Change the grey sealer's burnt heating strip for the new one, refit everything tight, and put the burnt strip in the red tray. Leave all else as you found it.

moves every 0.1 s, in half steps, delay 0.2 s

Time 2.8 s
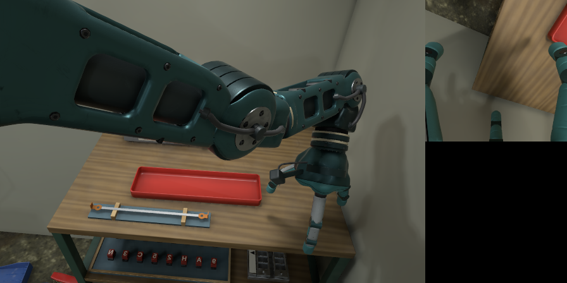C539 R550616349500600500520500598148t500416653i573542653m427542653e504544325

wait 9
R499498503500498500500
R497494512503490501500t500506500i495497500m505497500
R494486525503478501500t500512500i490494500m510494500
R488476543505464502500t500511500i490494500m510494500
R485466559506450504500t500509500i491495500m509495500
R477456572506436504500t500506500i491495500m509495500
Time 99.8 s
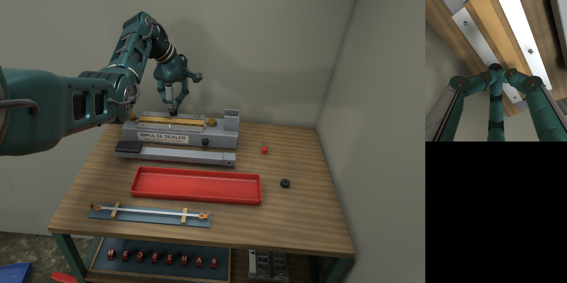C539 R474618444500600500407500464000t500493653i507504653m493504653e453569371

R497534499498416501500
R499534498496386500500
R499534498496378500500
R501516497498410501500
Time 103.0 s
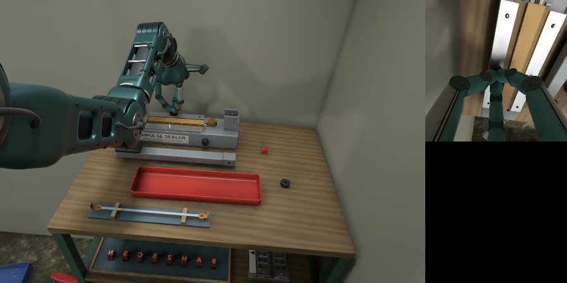C539 R474619444500600499459499409000t500493653i507504653m493504653e457577365

R496494502502620499500
R499510503502598499500
R502534504502550499500
R501540502500488500500
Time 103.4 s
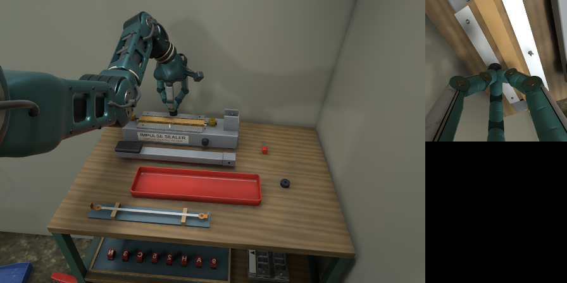C539 R473617444500600500408500460000t500493653i507504653m493504653e453570370

R499534498498430501500
R499534498496394500500
R499534498496378500500
R501522497498396501500
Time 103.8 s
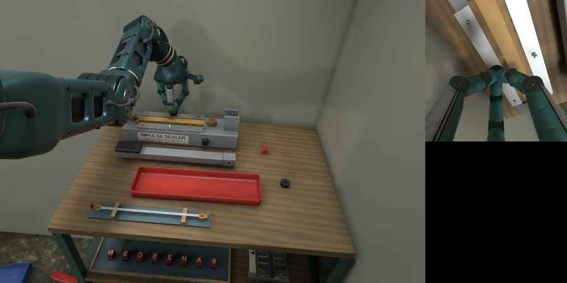C539 R474619444500600501417501444000t500494653i506504653m493504653e453569370

R501500497498442501500
R502488499498502501500
R501486502500564500500
R498490501500606500500
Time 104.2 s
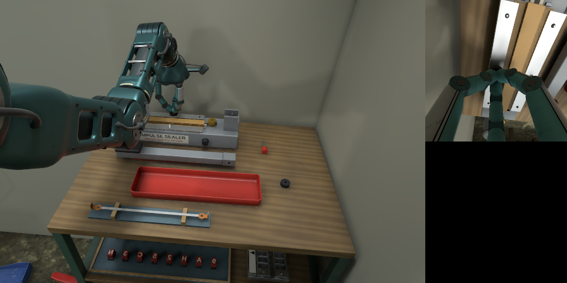C539 R474619444500600499460499409000t500493653i507504653m493504653e457577365

R496496500502622499500
R498508501502602499500
R502532504501554497500
R503540501500494500500
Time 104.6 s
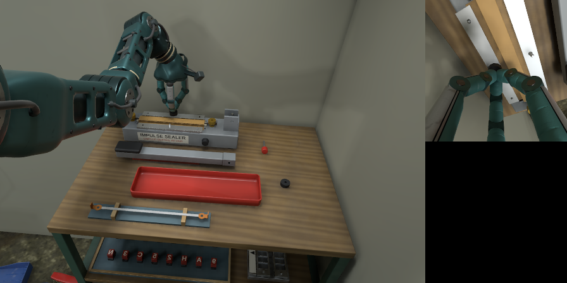C539 R473617443500600500409500459000t500493653i507504653m493504653e453570370

R499534498500436500500t500509496
R499534498498398501500
R500534500496380500500t500508497
R500524500496394500500
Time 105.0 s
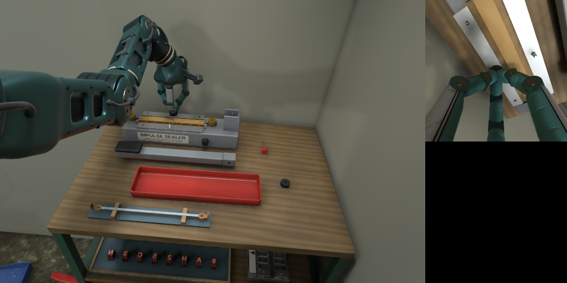C539 R474619444501600501416501445000t500494653i506504653m493504653e453569371

R499504498498438501500
R499488498498494501500
R500488500499558503500t500508496
R498490501500602500500
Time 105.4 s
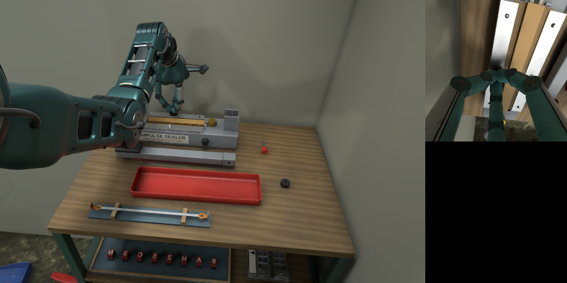C539 R474619444500600500459500409000t500494654i507504653m493504653e457577365

R497496499502620499500
R501496502501604497500
R502498504501560497500
hold
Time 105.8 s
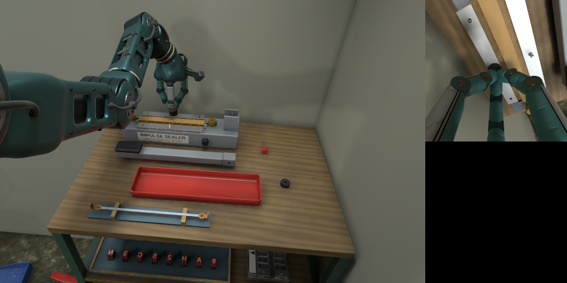C539 R473617443500600500410499457000t500494654i507504653m493504653e454570370

Rt500505497i494497497m505497497
hold
Ri495497497
R500502500
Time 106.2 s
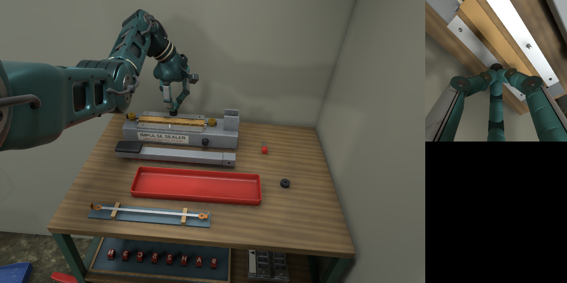C539 R474617444500600500404500472000t500493653i507504653m493504653e452564373

R500520500t500505497
R500540500501496502500
R500538500501460502500
R499534498498416501500t500507497i492495496m508496496
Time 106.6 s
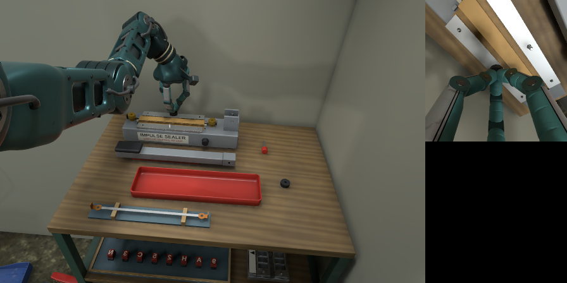C539 R474619444501600500404501472000t500493653i507504653m493504653e452565373

R499534498496388500500
R499532498496380500500t500509497
R499516498498410501500
R501494497498460501500t500508497
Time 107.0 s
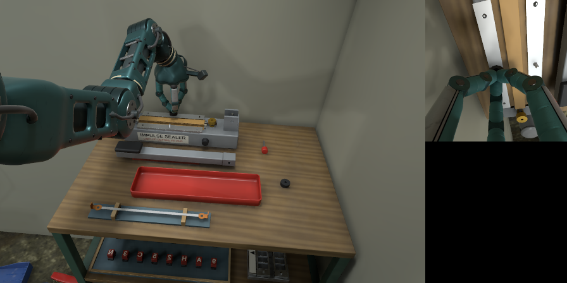C539 R474619444501600501437501422000t500494653i507504652m493504652e455574367

R499488498496524502500i491495495
R500488500498580501500
R497494499500614500500
R498496501502622499500
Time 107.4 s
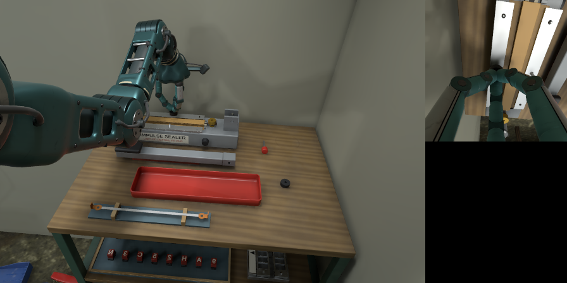C539 R474618444500600499447499415000t500494654i507504653m493504653e457577365

R501514502501588497500
R501538502501538497500
R500538500500476500500
R497534499499422503500t500508496
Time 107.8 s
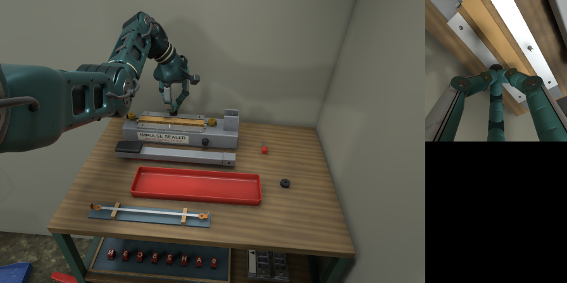C539 R474619444500600500405500470000t500494653i507504653m493504653e453566372

R497534499496388502500t500507496
R499534498496378500500
R499518498497406499500
R501496497498452501500
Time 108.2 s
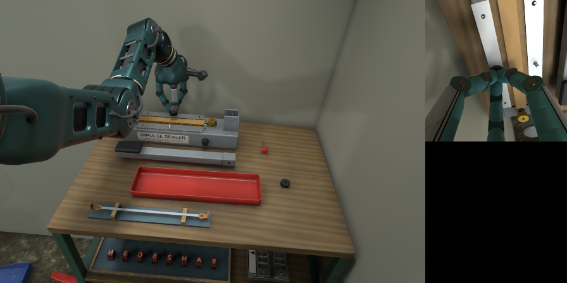C539 R474619444500600501435501424000t500494653i507504653m493504653e455574368

R500488500498516501500
R500486500500574500500
R497492499500610500500
R498496501502622499500
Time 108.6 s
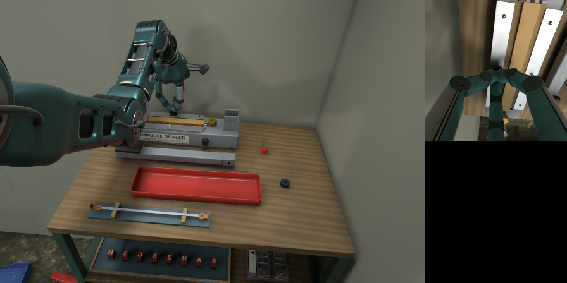C539 R474618444500600499448499414000t500494653i507504653m493504653e457577365

R499512503502592499500
R502536504502544499500
R501540502500482500500
R499534498498426501500t500508497
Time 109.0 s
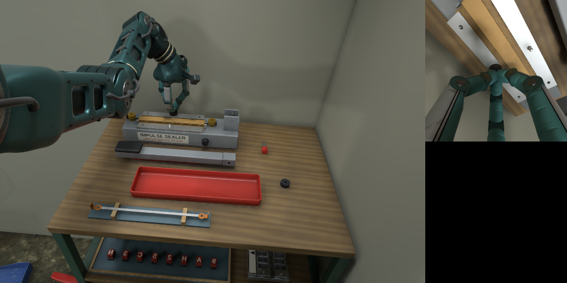C539 R474619444500600500405500469000t500494653i507504653m493504653e453566372

R499534498496392502500
R499534498496378500500t500507497
R499520498497400499500
R501498497498446501500
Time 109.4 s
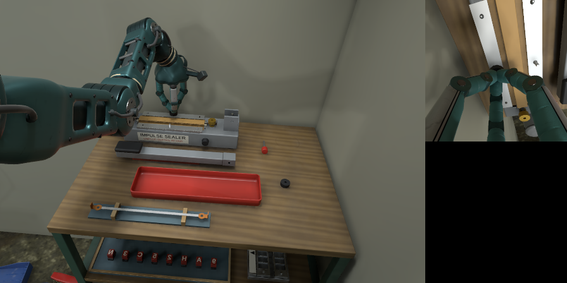C539 R474619444500600501433501426000t500495653i507504653m493504653e454573368

R502488499498510501500
R500488500500570500500
R497490499500608500500
R497494499502622499500m508495495
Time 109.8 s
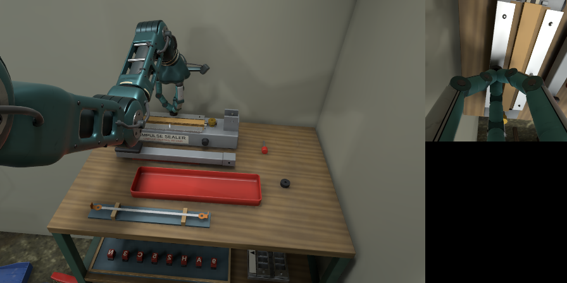C539 R474618444500600499450499414000t500494653i507504653m493504653e457577365

R499510503502596499500
R502534504502550499500
R501540502500490500500
R499534498500432500500t500507497i492496496m507496496
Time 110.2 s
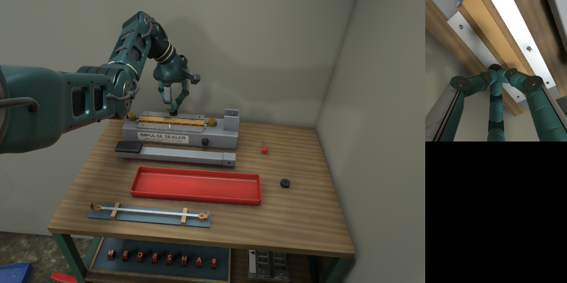C539 R474619444500600500405500469000t500494653i507504653m493504653e453567372

R500534500498394501500i491495496m508495496
R500534500496378500500
R500522500496396500500
R500500500498442501500
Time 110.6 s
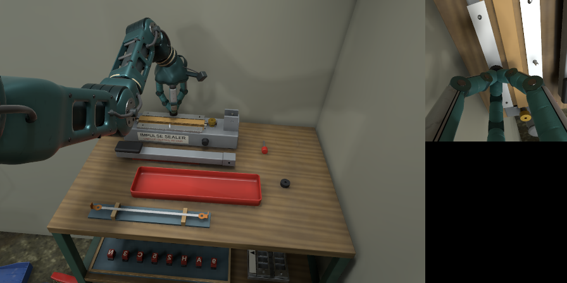C539 R474619444500600501431501427000t500495653i507504653m493504653e454573368

R500488500498502501500
R500488500500564500500i491495495
R497490499502606499500t500508496
R497494499502620499500
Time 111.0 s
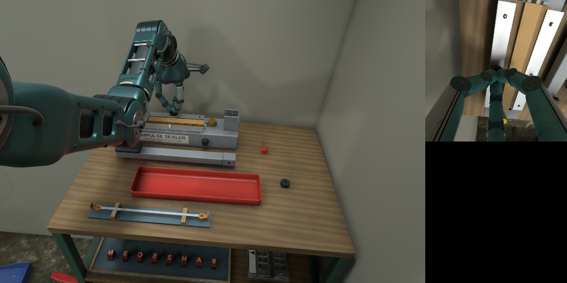C539 R474618444500600499451499413000t500494654i507504653m493504653e457577365

R501508502502600499500
R502532504502554499500
R501542502500496500500
R497534499498436501500
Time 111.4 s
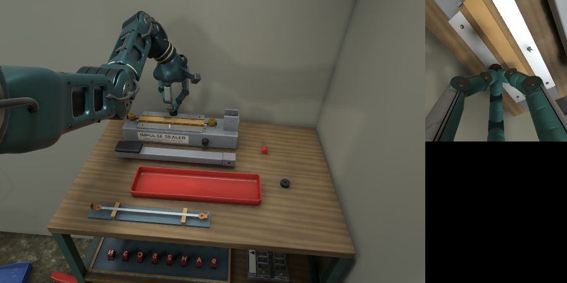C539 R474619444500600500405500469000t500494653i507504653m493504653e453567372

R497534499496396502500
R499534498496380502500
R499526498498394501500
R499504498498438501500
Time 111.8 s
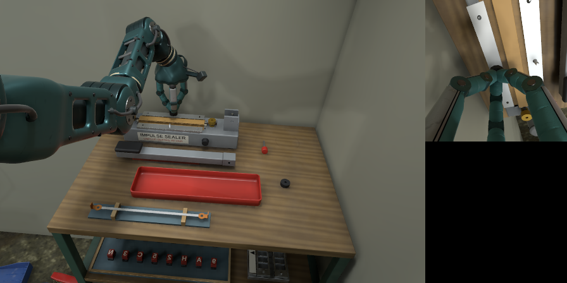C539 R474619444500600501430501428000t500494653i507504653m493504653e454572368

R499488498498494501500
R500488500498558501500
R498490501500602500500
R497494499502620499500
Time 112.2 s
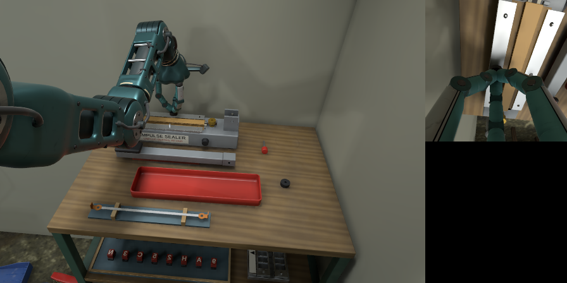C539 R474618444500600500453500412000t500494653i507504653m493504653e457577365

R500506500501606497500
R502530504501560497500
R502540504500502500500
R497534499499440503500
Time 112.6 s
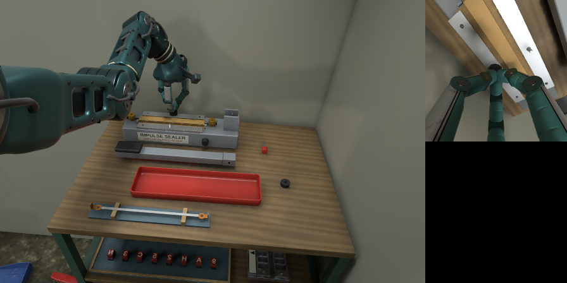C539 R474618444500600500405500468000t500494653i507504653m493504653e453567372

R499534498498400501500
R499534498497380499500
R499526498497390499500
R501506497498432501500
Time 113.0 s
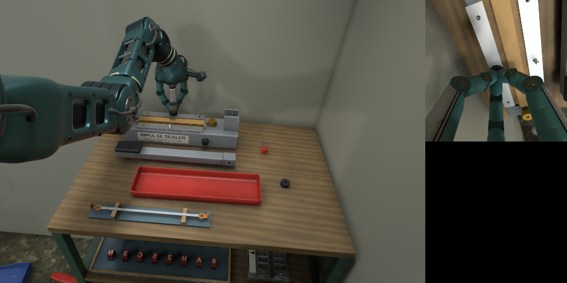C539 R474619444500600501428501430000t500494653i507504653m493504653e454572369

R501490497496490502500
R500488500498554501500
R498488501500598500500
R497494499502618499500
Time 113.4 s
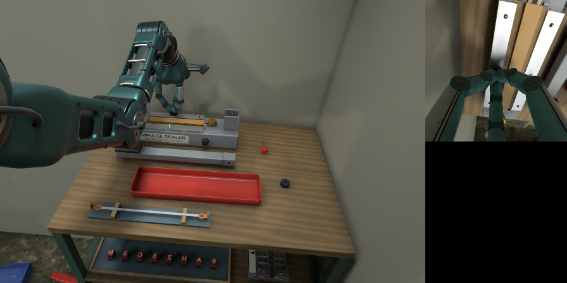C539 R474618444500600499454499411000t500494653i507504653m493504653e457577365

R499496503502608499500
R502500504502564499500
R503500501501524497500
Rt500507497i492495496m507496496
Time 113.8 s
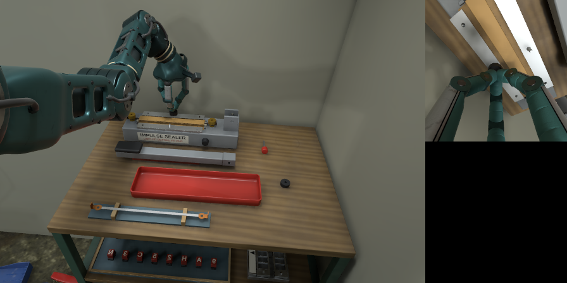C539 R474617444500600500406500467000t500494653i507504653m493504653e453567372

R498498501500500500500t500506497i494497497m505497497
R498500501t500505497i495497497
hold
Rm505497497
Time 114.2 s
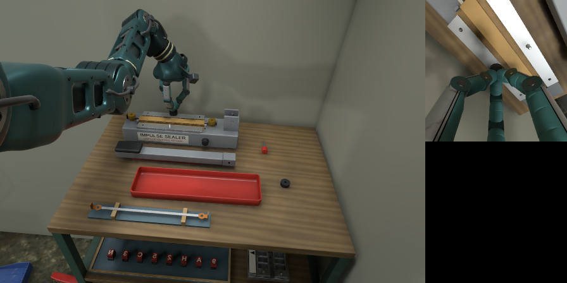C539 R474617444500600500404500472000t500494654i507504653m493504653e452565373

Rt500505497
R500516500i495497497
R499538498500498500500
R499538498500466500500
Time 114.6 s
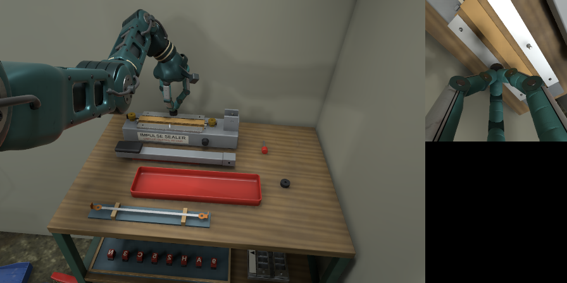C539 R474617444500600500404500471000t500493653i507504653m493504653e452565373

R499534498498420501500t500507497i493496496m507496496
R499534498496390502500i492495496
R499532498496380500500m508496496
R499518498496408500500
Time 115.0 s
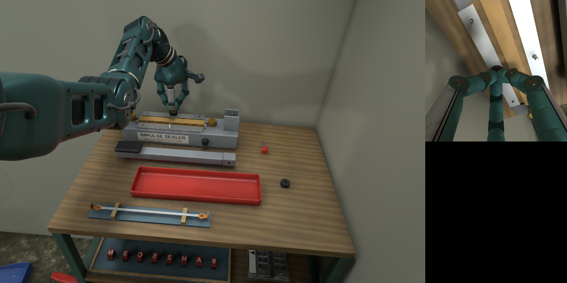C539 R474619444501600501421501439000t500494652i507504652m493504652e453570370

R499496498498454501500t500508497
R499486498498516501500t500508497
R499486498498576501500
R499492498500612500500i491495495
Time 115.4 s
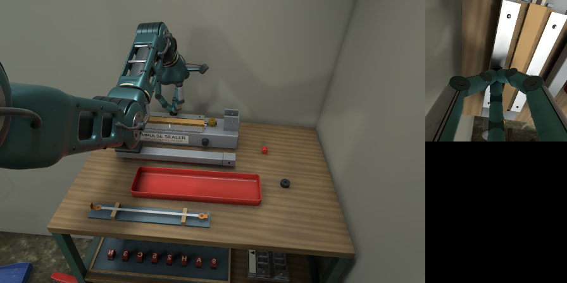C539 R474618444500600500460500408000t500494653i507504653m493504653e457578364

R498496501502622499500
R501512502502592499500
R502536504500544500500
R500540500500482500500
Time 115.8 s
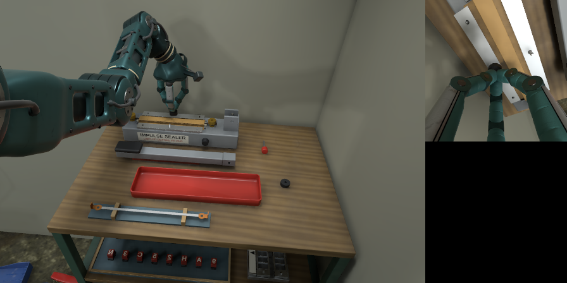C539 R474617444500600500408500461000t500494653i507504653m493504653e453569370

R497534497498426501500
R497534499496390502500
R499534498496378500500
R499520498497400499500
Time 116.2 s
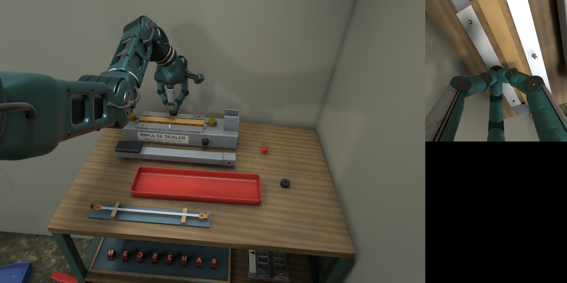C539 R474619444501600501419501442000t500494653i507504653m493504653e453570370

R499498498498448501500
R500488500499510503500
R500488500499570503500
R497492499500608500500
